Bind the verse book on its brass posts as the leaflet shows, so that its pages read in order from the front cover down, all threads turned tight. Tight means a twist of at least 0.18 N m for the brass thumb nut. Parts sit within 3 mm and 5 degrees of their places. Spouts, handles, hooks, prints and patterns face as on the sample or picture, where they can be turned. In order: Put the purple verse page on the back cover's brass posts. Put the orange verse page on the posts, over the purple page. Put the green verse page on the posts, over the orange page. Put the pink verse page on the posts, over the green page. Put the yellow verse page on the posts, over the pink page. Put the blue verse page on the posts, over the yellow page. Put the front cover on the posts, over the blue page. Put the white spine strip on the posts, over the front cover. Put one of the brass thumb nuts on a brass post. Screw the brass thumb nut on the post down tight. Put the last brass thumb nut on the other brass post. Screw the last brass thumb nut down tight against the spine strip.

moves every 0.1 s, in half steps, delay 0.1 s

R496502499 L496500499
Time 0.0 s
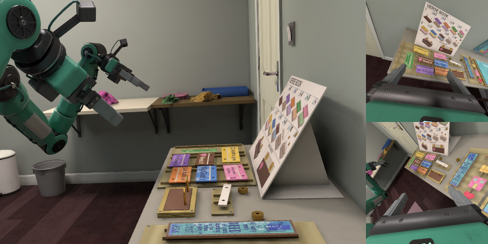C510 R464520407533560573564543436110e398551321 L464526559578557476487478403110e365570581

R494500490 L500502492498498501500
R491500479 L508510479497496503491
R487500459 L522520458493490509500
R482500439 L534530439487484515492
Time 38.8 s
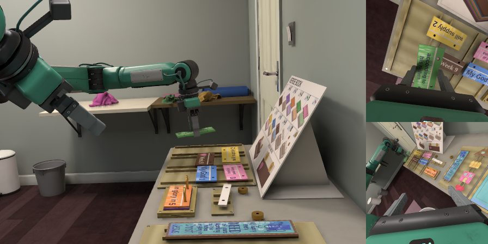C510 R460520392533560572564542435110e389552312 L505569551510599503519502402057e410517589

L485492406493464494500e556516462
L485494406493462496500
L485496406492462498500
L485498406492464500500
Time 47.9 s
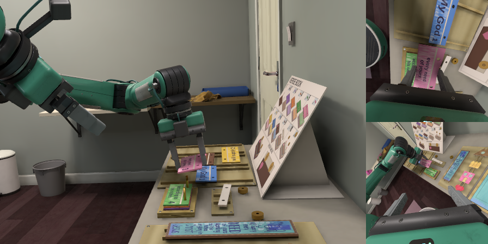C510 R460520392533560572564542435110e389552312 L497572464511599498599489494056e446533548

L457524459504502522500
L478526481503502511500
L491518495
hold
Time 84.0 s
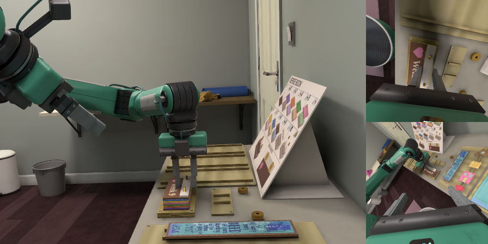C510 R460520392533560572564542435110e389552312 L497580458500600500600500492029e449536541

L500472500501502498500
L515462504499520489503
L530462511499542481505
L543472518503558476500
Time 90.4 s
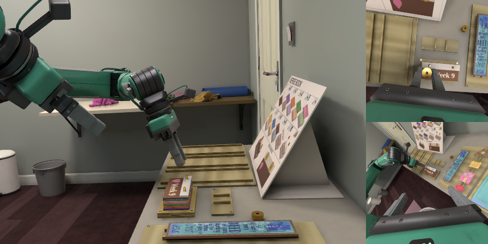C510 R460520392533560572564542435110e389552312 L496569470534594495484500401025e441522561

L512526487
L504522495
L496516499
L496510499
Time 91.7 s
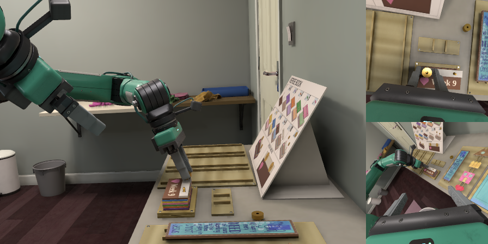C510 R460520392533560572564542435110e389552312 L498577468534594494485500401035e442525559

hold
hold
L496500501501500504500
L496500501503500513500
L496502499504500522500
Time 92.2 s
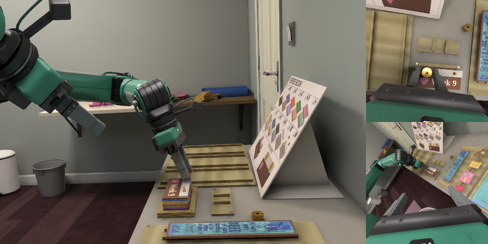C510 R460520392533560572564542435110e389552312 L498577468533594495484500401034e442525559

L496502499505500528500
L494502500505500533500
L494502500505500533500
L494502500503500526500
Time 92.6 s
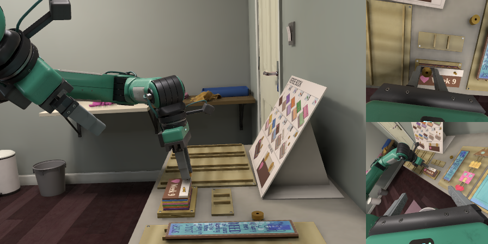C510 R460520392533560572564542435110e389552312 L498577468511599499485500401034e446525552

L494500500501500517500
hold
hold
L498500499
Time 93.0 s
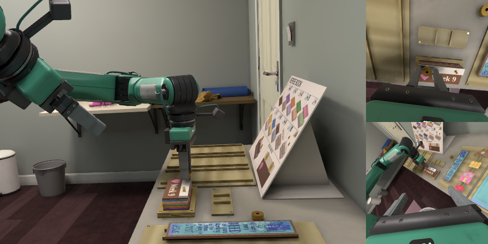C510 R460520392533560572564542435110e389552312 L497577468500600500484500401034e447525550

hold
L498500499500492500500
L498500499500456500500e514504473
L498502499500418500500
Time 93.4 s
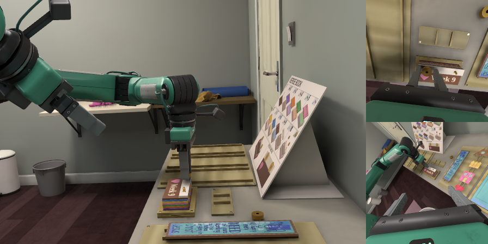C510 R460520392533560572564542435110e389552312 L497577468500600500490500400034e447525550

L500500500500398500500
L498500501500394500500
L498500501498394499500
L498502499498394499500
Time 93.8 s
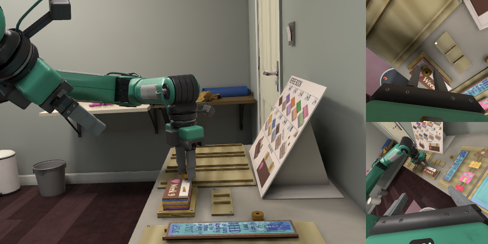C510 R460520392533560572564542435110e389552312 L498577468500600500561500420034e447525550

L498500499500394500500
L498500499500394500500
L498502501500394500500
L498500501500400500485e511510474
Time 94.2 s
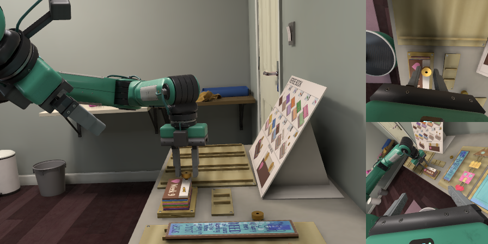C510 R460520392533560572564542435110e389552312 L498577468500600500599500486034e447528550

L496500499500438500500
L498500499500478500500
L498500499
L498500499500506500500
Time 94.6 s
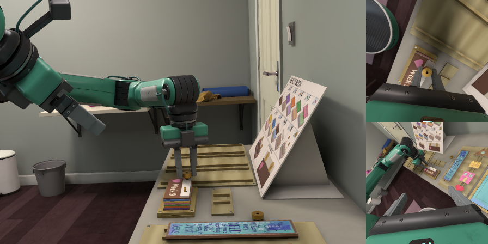C510 R460520392533560572564542435110e389552312 L498577468500600500597500524025e447529549

L498502499501548498500
L498502499500596500500
L498504501500618500500
L498504501500620500500
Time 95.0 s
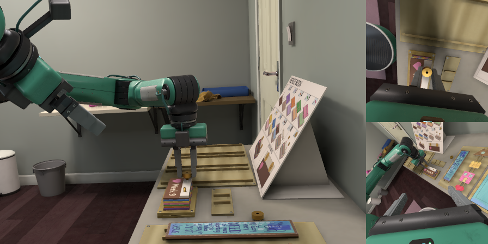C510 R460520392533560572564542435110e389552312 L498577468500600500594500467025e447527550

L498502501502620501500
L498502501502620499500
L496504501502622499500
L496504501502622501500
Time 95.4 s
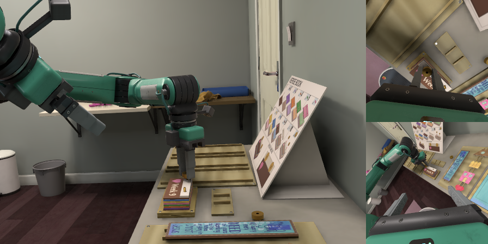C510 R460520392533560572564542435110e389552312 L498577468501600500533500406025e447526550

L498502499502622501500e516490473
L498502499502622501500
L498502501502620501500
L498502501502622501500
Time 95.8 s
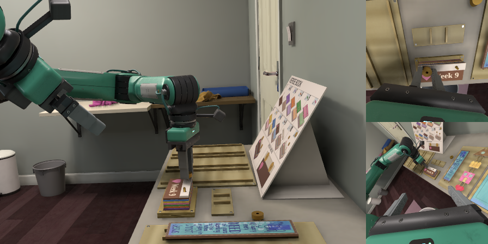C510 R460520392533560572564542436110e389552312 L498577468500600500457500410025e447523550

L498502501502622501500
L498502501501622498500
L498502499501622498500
L498502499502620501500
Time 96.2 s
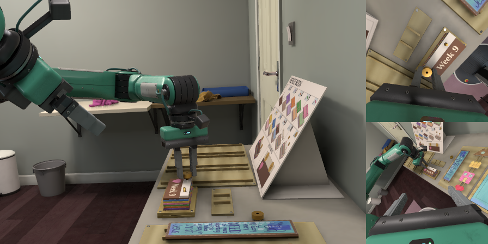C510 R460520392533560572564542435110e389552312 L498577468500600500401500489025e448521551

L498502499502620501500
L498502499501622498500
L498502499500622500500
L498502499500622500500
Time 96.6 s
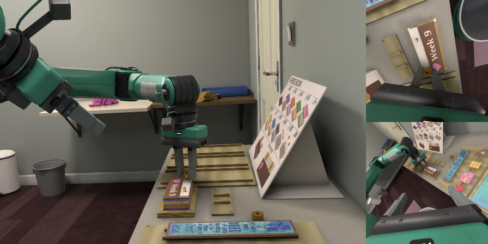C510 R460520392533560572564542435110e389552312 L498577468500600500429500571025e448520550

L498502499500622500500e513496477
L498502499500622500500
L498502499500622500500
L498502499501620498500
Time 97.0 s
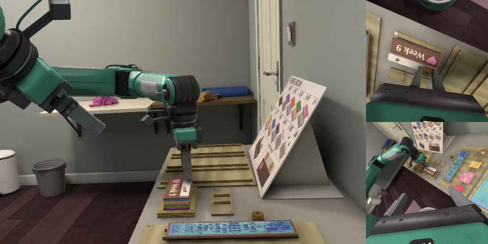C510 R460520392533560572564542435110e389552312 L498577468499600500512500599025e448518551

L498502499501620498500
L498502499502614499510
L498500499502572499509
L498500499500526500500
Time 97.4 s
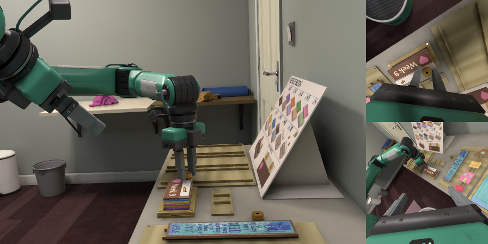C510 R460520392533560572564542435110e389552312 L498578468500600500576500565034e448518551

L498498501500504500500
hold
hold
L496500499
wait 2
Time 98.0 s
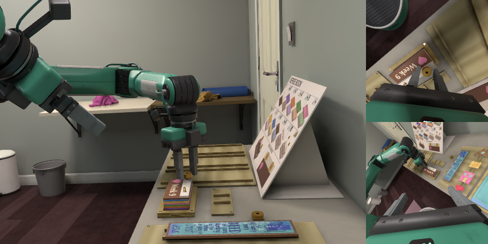C510 R460520392533560572564542435110e389552312 L498577468500600500577500564034e448518551

hold
L498500499500450500500
L498500499498400499500
L498500499498380499500e510510478
L498500501500380500500
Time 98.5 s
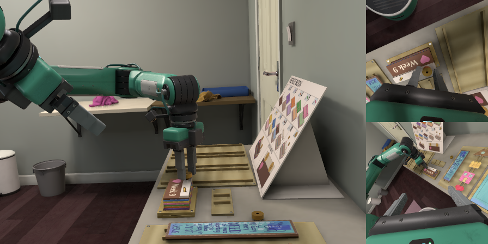C510 R460520392533560572564542435110e389552312 L498577468500600500540500592034e448518551

L498500501500380500500
L496502499498378499500
L496502501498378499500
L496500501500378500500
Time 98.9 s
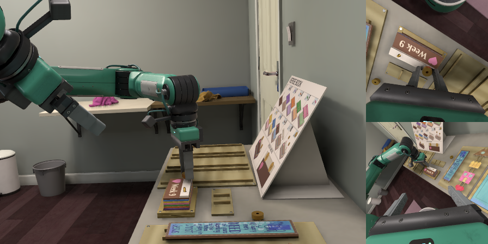C510 R460520392533560572564542435110e389552312 L498577468500600500454500589034e448520551

L498500501500380500500
L498500499498380499500e511512476
L498500499498380499500
L498500499500378500500
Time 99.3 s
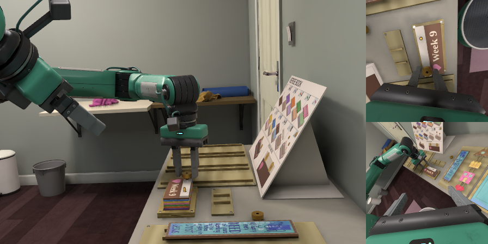C510 R460520392533560572564542435110e389552312 L498577468500600500405500530034e448521551

L496502499500380500500
L496502499500380500500
L498500501498378499500
L498500501498378499500e511510476
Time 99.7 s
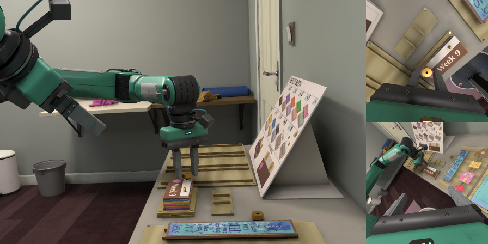C510 R460520392533560572564542435110e389552312 L498577468500600500423500436034e447523550

L496502501500378500500
L496500499500380500500
L498500499500380500500
L498500499500380500500
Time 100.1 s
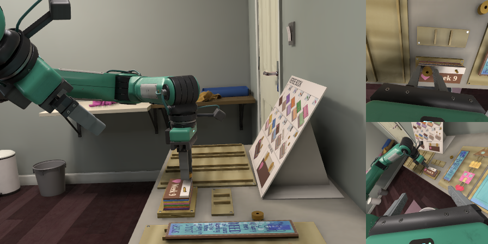C510 R460520392533560572564542435110e389552312 L497577468500600500492500400034e447524550

L498500499500378500500
L496500499500378500500
L496502501500378500500
L498500501500380500500
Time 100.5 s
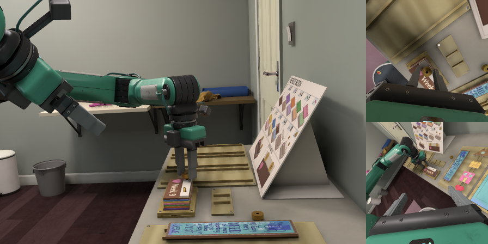C510 R460520392533560572564542435110e389552312 L498577468500600500573500431034e447526550

L498500501500380500500e511512474
L498500499500386500485
L498500499501428498500
hold
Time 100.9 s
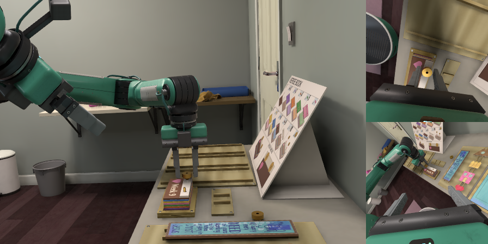C510 R460520392533560572564542435110e389552312 L498577468500600500598500519025e447528549

hold
L498502499500508500500
L498504499500550500500
L498504499500596500500
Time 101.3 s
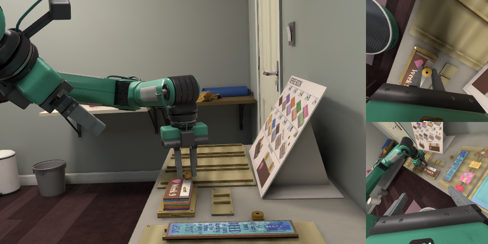C510 R460520392533560572564542435110e389552312 L498577468500600500598500521025e447528549

L498504499500618500500
L498504499500622500500
L496504499500622500500
L496504501500622500500
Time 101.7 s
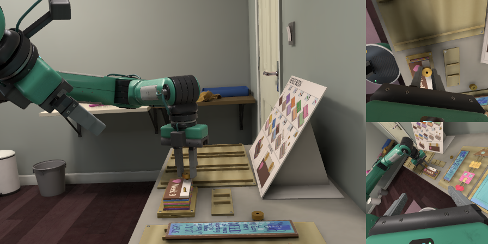C510 R460520392533560572564542435110e389552312 L498577468500600500585500447025e447527550

L496504501500624500500
L496504501502624501500e512494479
L496504501502622501500
L496504501502624501500
